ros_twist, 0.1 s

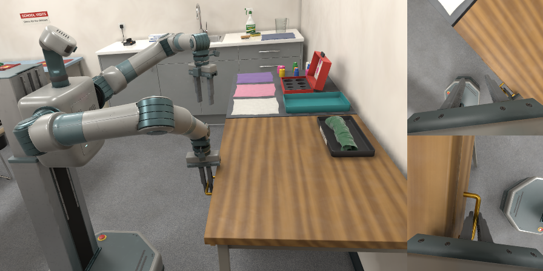R 573 4 722, 6 0 -100, -100 -2 -6, 12. L 546 288 1003, 0 1 -100, 82 -57 0, 60. Base. Camera 783 -1131 1497, -16 89 -42, 99 14 -9

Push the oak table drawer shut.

right_twist: {linear: {x: 0.015, y: 0.002, z: 0.000}, angular: {x: 0.00, y: 0.00, z: 0.00}}
right_gripper: {position: 0.000}
left_twist: {linear: {x: 0.000, y: 0.000, z: 0.000}, angular: {x: 0.00, y: 0.00, z: 0.00}}
left_gripper: {position: 0.060}
cmd_vel: {linear: {x: 0.000, y: 0.000}, angular: {z: 0.00}}
